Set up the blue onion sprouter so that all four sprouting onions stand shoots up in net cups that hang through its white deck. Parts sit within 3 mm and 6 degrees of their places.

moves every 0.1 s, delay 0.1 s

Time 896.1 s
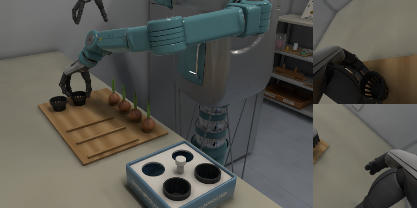C527 R432557557500600500409500458096t515488623i521606624m504606625e463530638 L428610495500600500597500476056t515490624i521419625m504420625e505545442

Li500502500m500502499
Li500503500
Li500504500
hold
L500499499i500503500
L504494495
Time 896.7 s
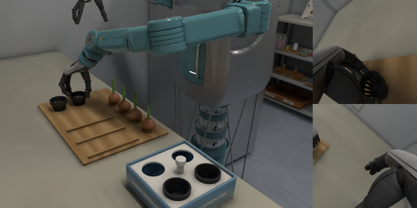C527 R432557557500600500409500458096t515488623i521606624m504606625e463530638 L428610495500600500597500477054t515488625i521419626m504419625e505545442

L509488490
L517486482
L524487474
L530489467e529488464
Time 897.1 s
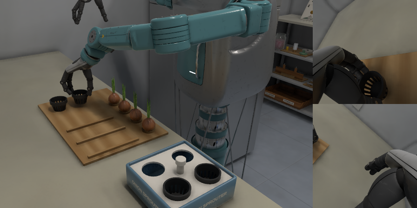C527 R432557557500600500409500458096t515488623i521606624m504606625e463530638 L433605489500600500597500477054t515488625i521419626m504419625e511541433

L535490463e534488463
L537492461e539491464
L538494460e542494467
L538495460e545494470
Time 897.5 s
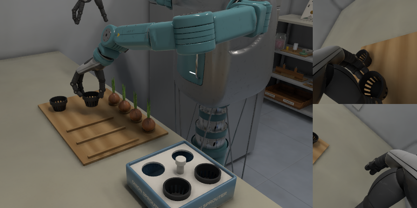C527 R432557557500600500409500458096t515488623i521606624m504606625e463530638 L448601473500600500597500477054t515488625i521419626m504419625e527538418

L538494460e548495473
L537494460e551496476
L537495460e551497481
L537495461e552497485
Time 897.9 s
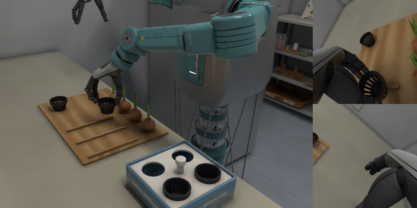C527 R432557557500600500409500458096t515488623i521606624m504606625e463530638 L464599456500600500597500477054t515488625i521419626m504419625e549536407

L538494461t501494499m500502500e554499489
L537494460e554501493
L537494460e554503497
L537495461e551503501
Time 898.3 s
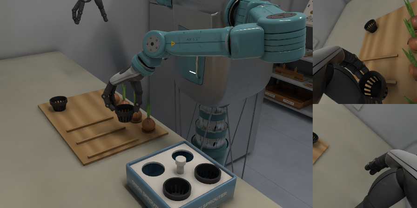C527 R432557557500600500409500458096t515488623i521606624m504606625e463530638 L480596439500600500597500477054t515487624i521418626m504419625e572536404

L537494461500500500500
L537495460
L537495459
L537496460
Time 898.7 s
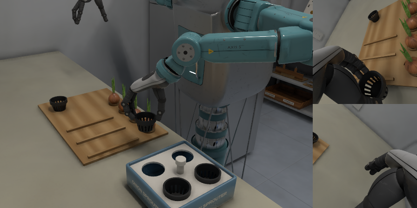C527 R432557557500600500409500458096t515488623i521606624m504606625e463530638 L496594422499600500597501477054t516487624i521418626m504419625e592539407

L536498461
L533501465
L528504470
L520509479
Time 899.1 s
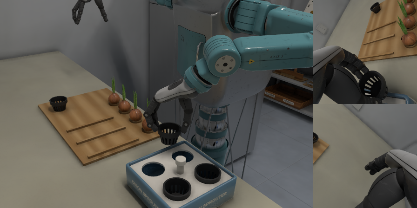C527 R432557557500600500409500458096t515488623i521606624m504606625e463530638 L510593406499600500597501477054t516487624i521418626m504419625e604540412

L512512487
L506509494
hold
L500500499
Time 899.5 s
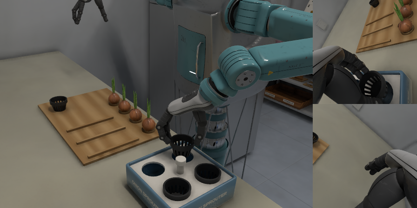C527 R432557557500600500409500458096t515488623i521606624m504606625e463530638 L515597401500600500597500477054t516487624i521418626m504419625e606541413

hold
L500501500
L500506500
L501512500
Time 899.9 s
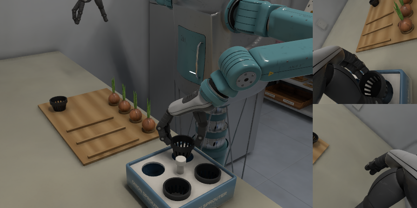C527 R432557557500600500409500458096t515488623i521606624m504606625e463530638 L515598401500600500597500477054t516487624i521418626m504419625e606541413

L501515500
L500515500
L500512500
L500508500
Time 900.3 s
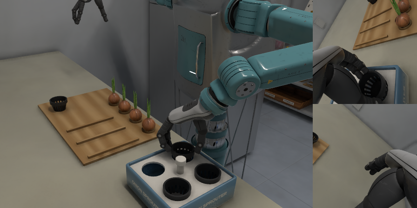C527 R432557557500600500409500458096t515488623i521606624m504606625e463530638 L515604401500600500597500477054t516487624i521418626m504419625e605541412

L500504500
Lt499495500
hold
hold
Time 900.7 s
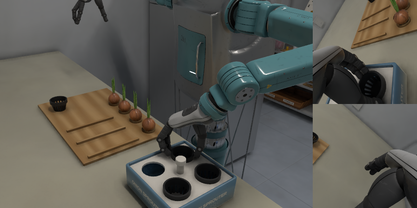C527 R432557557500600500409500458096t515488623i521606624m504606625e463530638 L515605401500600500597500477054t515488624i521418626m504419625e605541412

L500500500t500497500i500502500m500501500
L500501500t501500500i500499500m500501500
Lt501501500m500499500
Lt501502500i500498500m500498500
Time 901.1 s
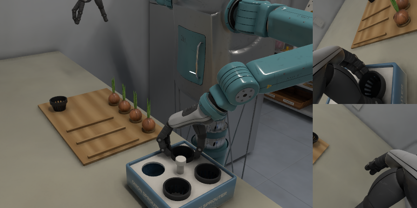C527 R432557557500600500409500458096t515488623i521606624m504606625e463530638 L515605401500600500597500477056t515489624i521417626m504419625e605541412

L500499500t500502500i500498500m500497500
L499496501t500503500i500497500m500497500
L495490504t500504500i500496500m500496500
L489487509i500497500
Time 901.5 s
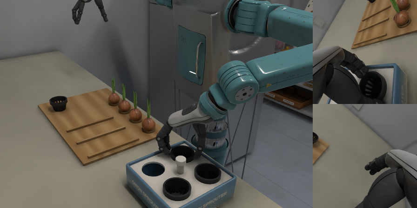C527 R432557557500600500409500458096t515488623i521606624m504606625e463530638 L515603401500600500597500477062t515492624i521414626m504415625e605541412

L480487516
L471489523
L463493530
L458496533
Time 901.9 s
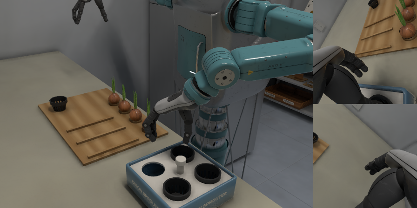C527 R432557557500600500409500458096t515488623i521606624m504606625e463530638 L503599411500600500597500477065t515493624i521413626m504414625e596540408

L456498535e457494487
L456499535e452492490
L456499535e450491493
L457500535e448493497
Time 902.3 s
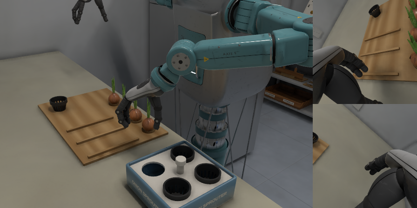C527 R432557557500600500409500458096t515488623i521606624m504606625e463530638 L484598426500600500597500476065t515493624i521413626m504414625e577537404

L456500535e449494500
L456500536e448496504
L456501536e448497508
L456500535e449497512
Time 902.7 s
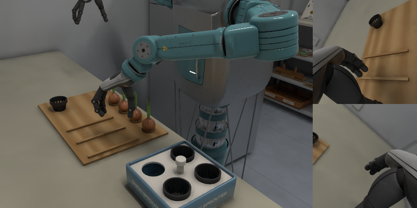C527 R432557557500600500409500458096t515488623i521606624m504606625e463530638 L466598441500600500597500477065t515493624i521413626m504414625e554535406

L457500535e450497516
L457500535
L456500535
L456500535
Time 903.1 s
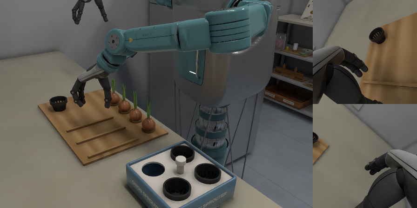C527 R432557557500600500409500458096t515488623i521606624m504606625e463530638 L447599456500600500597500477065t515493624i521413626m504414625e532535415

L456500535
L456501535e458503535
L456502534e459503540
L457504533e464507542
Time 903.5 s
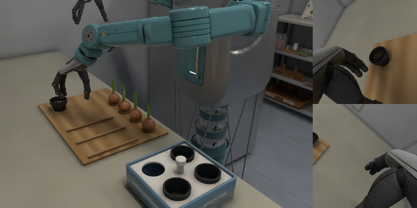C527 R432557557500600500409500458096t515488623i521606624m504606625e463530638 L428599471501600500597499477065t515493624i521413626m504414625e513536430

L462507531e469512542
L468511526e474514540
L477514517
L485515510
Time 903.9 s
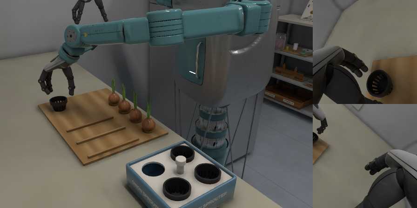C527 R432557557500600500409500458096t515488623i521606624m504606625e463530638 L415603483501600500597500476065t515493624i521413626m504414625e503542447

L493510504
L498504501
hold
L500500500500501500500
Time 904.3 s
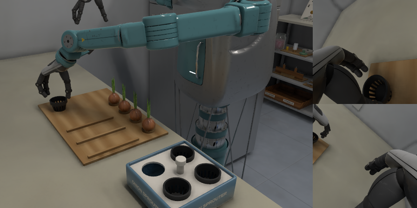C527 R432557557500600500409500458096t515488623i521606624m504606625e463530638 L413606484500600500597500477065t515493624i521413626m504414625e502544449

hold
L500500500
L500501500t500497500i500502500m500503500
L500507499t500495500i500504500m500505500
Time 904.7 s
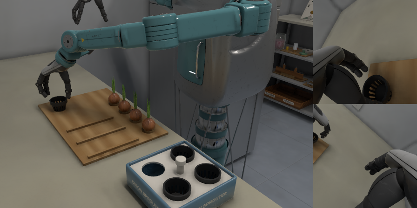C527 R432557557500600500409500458096t515488623i521606624m504606625e463530638 L413606484500600500597500476065t515493624i521413626m504414625e501544450

L500513499t500495500
L500511499t500495500i500504500m500505500
L500505500t500501500i500504500m500505500
Li500505500m500501500
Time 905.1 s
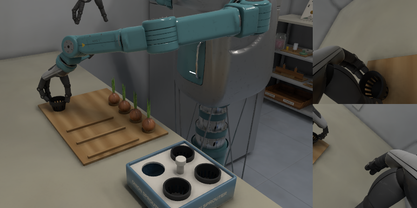C527 R432557557500600500409500458096t515488623i521606624m504606625e463530638 L413610484500600500597500476056t515489624i521418626m504419625e501546450

Lt500499500i500500499
Lt500494500i500501500m501500500
Lt500492500m500502500
Li500502500
Li500503500
hold
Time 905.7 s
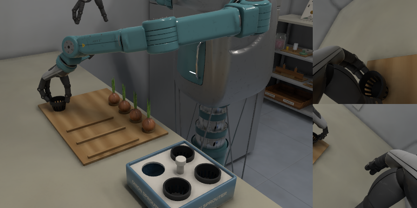C527 R432557557500600500409500458096t515488623i521606624m504606625e463530638 L413610484500600500597500476054t515488625i521418625m504420626e501546450

hold
L504494495
L509488490
L516485481
L523487474e519485466
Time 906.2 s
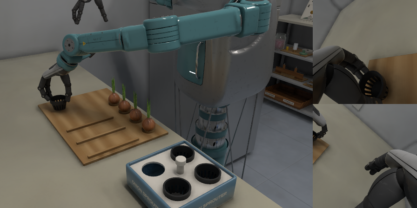C527 R432557557500600500409500458096t515488623i521606624m504606625e463530638 L417606480500600500597500476054t515488625i521418626m504420626e504543443

L530489466e526484460
L534490462
L536492460
L537493460
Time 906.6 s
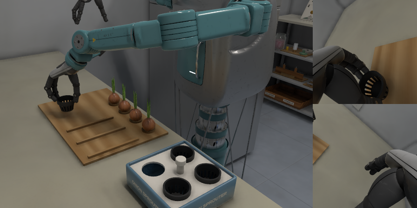C527 R432557557500600500409500458096t515488623i521606624m504606625e463530638 L428602466499600500597501476054t515488625i521418626m504420626e517538426

L537494459e540494467
L536494459e539493472
L536495459
L536494460
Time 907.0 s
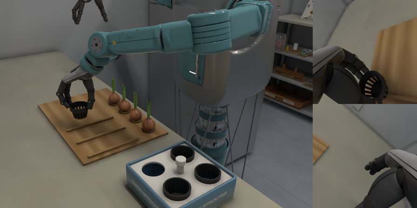C527 R432557557500600500409500458096t515488623i521606624m504606625e463530638 L444599449499600500597501476054t515488625i521418626m504420626e535536413

L537494460
L537494459
L536494459e543498488
L536494459e542499491
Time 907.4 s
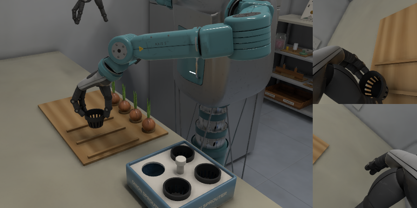C527 R432557557500600500409500458096t515488623i521606624m504606625e463530638 L459597431499600500597501476054t515488625i521418626m504420626e554536406

L536494460e540499494
L536495459e539503496
L536494459e537504498
L536495459e534503500
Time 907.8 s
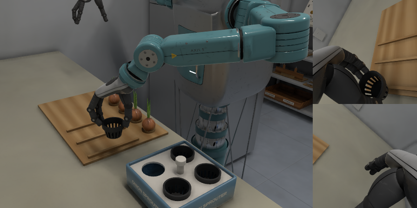C527 R432557557500600500409500458096t515488623i521606624m504606625e463530638 L475594414500600500597500476054t515488625i521418626m504420626e571537404

L536495460
L536497461
L532502465
L526505469
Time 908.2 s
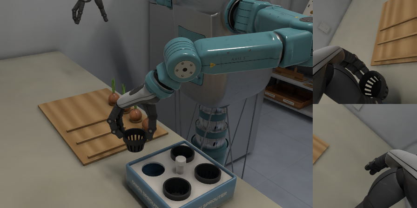C527 R432557557500600500409500458096t515488623i521606624m504606625e463530638 L490593397499600500597501476054t515488625i521418626m504420626e583538405

L519509478
L512511486
L506508494
L502503498
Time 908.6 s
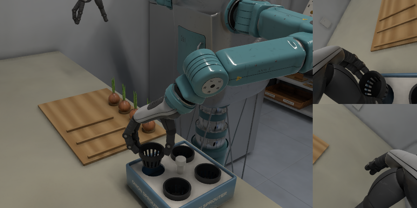C527 R432557557500600500409500458096t515488623i521606624m504606625e463530638 L497596388500600500597500476054t515488625i521418626m504420626e586539405

L500501500500499500500
hold
hold
L500506500
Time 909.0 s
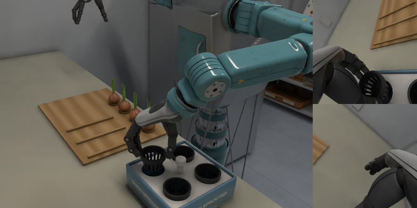C527 R432557557500600500409500458096t515488623i521606624m504606625e463530638 L497597388500600500597500476054t515488625i521418626m504420626e586539405

L500513499
L500516499
L500515499
L500512500
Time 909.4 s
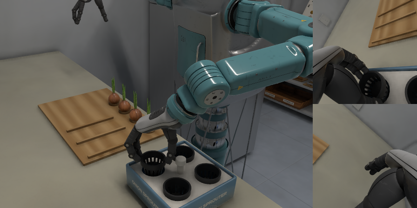C527 R432557557500600500409500458096t515488623i521606624m504606625e463530638 L498602388500600500597500476054t515488625i521418626m504420626e585540405

L500509500
hold
hold
Lt501495499m501503499
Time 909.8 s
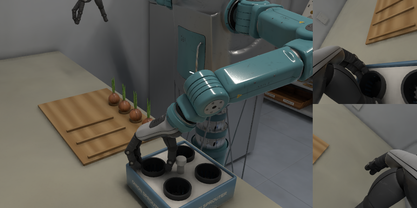C527 R432557557500600500409500458096t515488623i521606624m504606625e463530638 L498605388500600500597500476054t515488625i521418626m504420626e585541405

hold
Lt501496500
L500500501t500499500i500501500m500501500
L500501501t500501500i500499500m499499500
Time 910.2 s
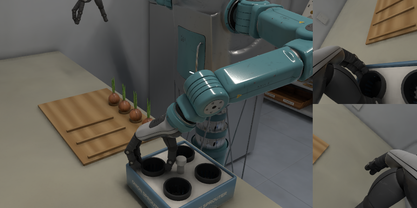C527 R432557557500600500409500458096t515488623i521606624m504606625e463530638 L498605388500600500597500476054t516488624i521418626m504420625e585541405

L500501500t500501500i500498500m499498500
Lt500502500i500497500m500497500
L500499500t500503500i500497500m500497500
L501496500i500498500
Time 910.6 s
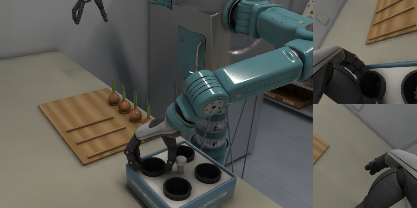C527 R432557557500600500409500458096t515488623i521606624m504606625e463530638 L497605388500600500597500477058t515489624i521416626m504417625e585541405

L501490500t500503500
L501483500t500503500
L501477500t500504500
L500475499t500501500m500499500
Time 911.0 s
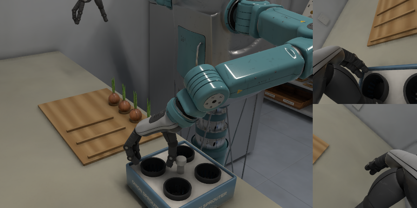C527 R432557557500600500409500458096t515488623i521606624m504606625e463530638 L498600388500600500597500476061t515492624i521415626m504416625e586540405

L500484500t500499500
L500494500
hold
hold
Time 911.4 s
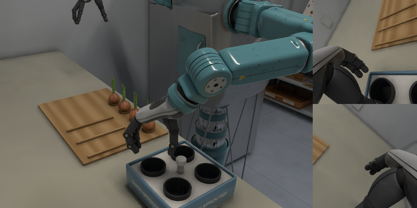C527 R432557557500600500409500458096t515488623i521606624m504606625e463530638 L498594388500600500597500477062t515492624i521415626m504415625e586539406

L499495510500501500500t500497500i500502500m500503500
L498490521500502500500t500492500i500508500m500508500
L497489532500505500500t500488500i500512500m500512500
L497492541500509500500t500489500i500512500m500512500
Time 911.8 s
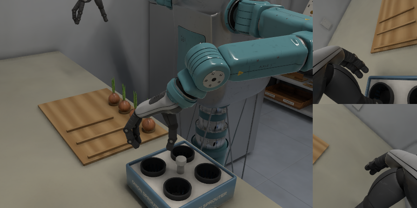C527 R432557557500600500409500458096t515488623i521606624m504606625e463530638 L497592394500600500597500474052t515487625i521420626m504420625e588539406

L496494549500513500500t500490500m500507500
L496495553500516500500t500497500i500506500m500505500e495496498
L496495554501519500500t500497500m500503500e491495498
L496496553501519500500t500500499m500501500e487496497
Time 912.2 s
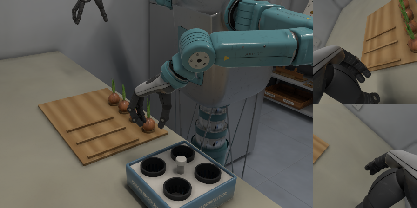C527 R432557557500600500409500458096t515488623i521606624m504606625e463530638 L495589418499600500588500452031t515477625i521431626m504431625e587538406

L496498553500519499500t500495499i499504499m500502500
L496498553500518500500t500499500i500501500m501500500
L496499549501514500500t500496499i500503499m500502499
L497502543501511500500t500500501i500499500m500501500
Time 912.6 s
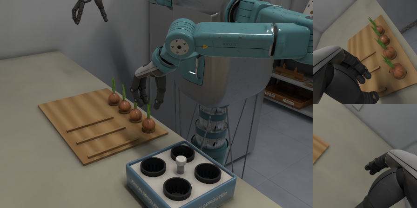C527 R432557557500600500409500458096t515488623i521606624m504606625e463530638 L494588437500600499574500433027t515475624i521433625m504432625e579537404

L498505533m500500501
L498506523500503500500m500499501
L499505512
hold
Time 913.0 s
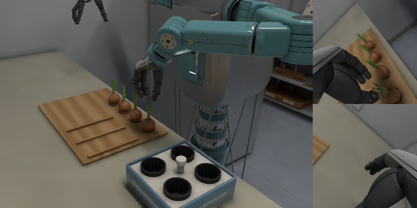C527 R432557557500600500409500458096t515488623i521606624m504606625e463530638 L493590450500600499568499427027t515474625i521433625m504432626e573537404

L500500500501500500500
hold
L500500500
L500502500t500495499i500502500m500504499
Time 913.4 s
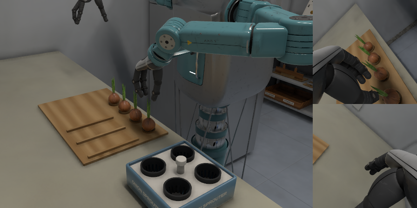C527 R432557557500600500409500458096t515488623i521606624m504606625e463530638 L493590450500600500568500427027t515474625i521433625m504432626e574537404

L500511499t500493499i500504500m500506499
L500521499t500494500
L500527500t500496500i500504500m500505500e497505500
L500528500t500497500i500504500m500504500e496504500
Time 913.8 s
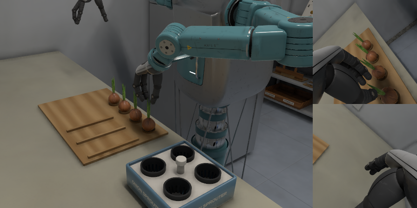C527 R432557557500600500409500458096t515488623i521606624m504606625e463530638 L493596450500600500568500427017t515468624i521436625m504437625e573539404

L500524500t500496500i500504500m500504500
L500518500t500496500i500504500m500505500
L500510500t500496500i500504500m500504500
Lt500496500i500505500m500505500
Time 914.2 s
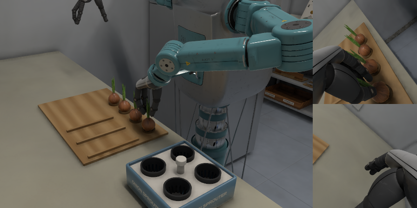C527 R432557557500600500409500458096t515488623i521606624m504606625e463530638 L493605450500600500568500427008t516464624i521441625m504443625e572540404

Lt499500500i500505500m500505500
Lt499499500i500501500m500501500
Lt500495498i500501499m500500499
hold
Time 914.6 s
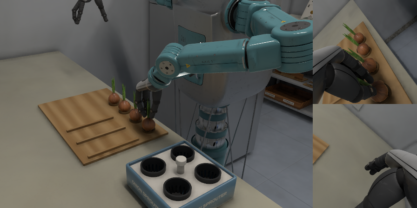C527 R432557557500600500409500458096t515488623i521606624m504606625e463530638 L493606450500600500568500427005t515464625i521444625m504445625e572540404

Lt500493498i500502499m500502499
Lt500495499i500504499
hold
hold
